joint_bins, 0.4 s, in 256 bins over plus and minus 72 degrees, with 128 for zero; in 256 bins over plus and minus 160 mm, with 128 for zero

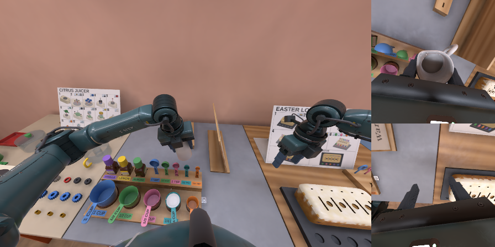R joints 103 68 -108 110 -87 84 24, 417 -328 185, -1 0 -100, 30 -95 0, 71. L joints 68 29 -66 115 -115 97 87, 435 50 203, 24 -17 -95, 16 -96 22, 55. Torso joints 488. Base. Head 5 38. Camera 116 8 569, 79 7 -61, 9 -100 0

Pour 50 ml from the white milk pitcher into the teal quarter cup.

128 128 128 128 128 128 128 164 128 123 116 106 113 118 106 105 128 128 128 128 128 128
